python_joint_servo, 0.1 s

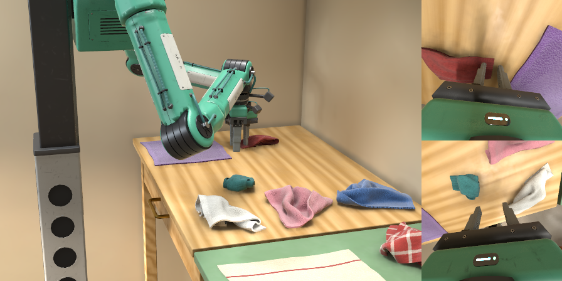R joints 13 29 -48 120 30 -106 66, 372 -139 309, -2 -1 -100, -17 -99 2, 50. L joints 19 31 -37 77 37 -78 -58, 538 316 163, 0 -1 -100, -99 -16 0, 26. Torso joints 885. Base. Camera -136 -1748 846, 25 92 -30, 97 -26 0
right.servo_j([0.222, 0.507, -0.829, 2.095, 0.531, -1.849, 1.147])
right.gripper.move(0.050)
left.servo_j([0.338, 0.546, -0.642, 1.351, 0.654, -1.360, -1.009])
left.gripper.move(0.026)
torso.move(0.885)
base.move(0.000, 0.000, 0.000)

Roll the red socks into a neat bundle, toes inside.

left.servo_j([0.337, 0.545, -0.642, 1.349, 0.654, -1.357, -1.009])
